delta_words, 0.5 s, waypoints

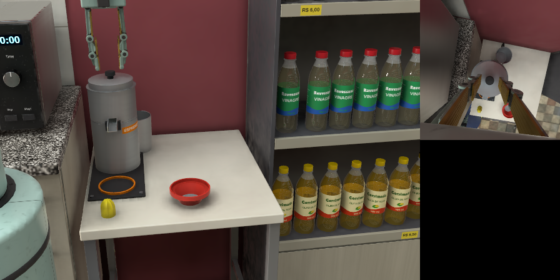R -297 361 1427, -2 99 10, 98 0 20, 55. Camera 703, 0 40 92, 100 1 0

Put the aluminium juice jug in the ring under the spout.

R right 1 down 10 away 93 tipaway 0 open 55
